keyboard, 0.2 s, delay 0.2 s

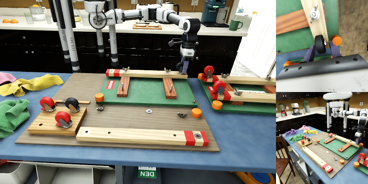R 256 371 827, -1 100 -1, 4 1 100, 46. Base. Camera 1263, 1 54 84, 100 -2 0

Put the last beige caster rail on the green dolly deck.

> r10
